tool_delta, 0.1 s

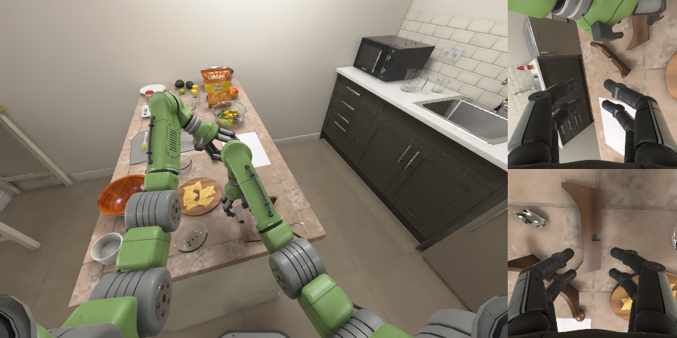R -47 592 395, 0 100 0, -95 0 -31, 53, tips 19 -34 147, 18 35 146, -18 34 146, -18 -35 146. L -77 440 523, 71 70 0, -70 71 0, 31, tips 18 24 147, 18 -24 147, -18 -24 147, -18 24 147. Base. Head 0 45. Camera 655, 0 71 71, 100 0 0

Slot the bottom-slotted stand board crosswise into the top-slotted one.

R500500505500500500501t500500500i500500500m500501500r500500500 L500500500500500500501t500501500i500500500m500500500r500501500 B500500500
